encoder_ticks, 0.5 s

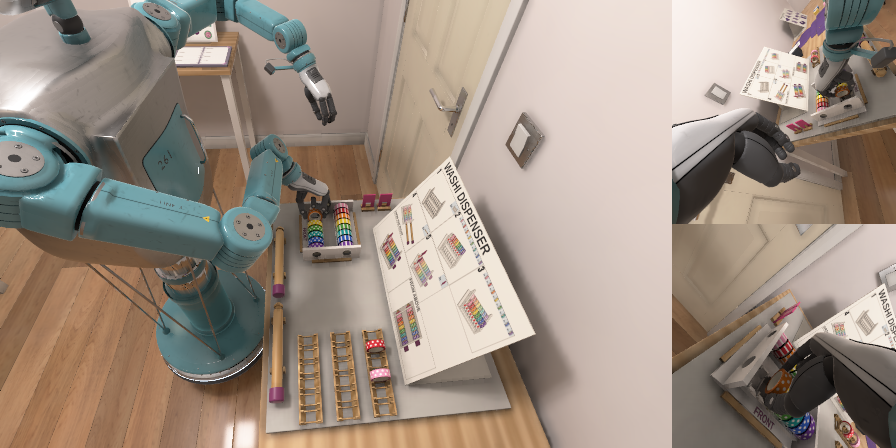R joints 63 -2 -94 90 19 -98 80, 421 55 63, 3 -25 -97, 99 11 0, 22, tips 15 22 124, 15 72 125, 7 45 63. L joints 67 84 -70 125 81 -42 -9, 430 293 215, 17 2 -99, -66 75 -10, 16, tips 16 -31 124, 24 -62 125, 6 -62 125. Torso joints 347. Base. Camera 470 -543 760, 1 63 -78, 100 2 4
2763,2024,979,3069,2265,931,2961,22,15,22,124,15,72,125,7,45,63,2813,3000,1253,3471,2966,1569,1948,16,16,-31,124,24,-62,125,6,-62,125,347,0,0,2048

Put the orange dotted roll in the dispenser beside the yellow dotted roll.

2752,2034,975,3066,2256,959,2961,6,16,33,122,16,61,123,7,45,63,2813,3000,1253,3471,2965,1569,1949,16,15,-31,124,24,-63,125,6,-62,126,347,0,0,2048
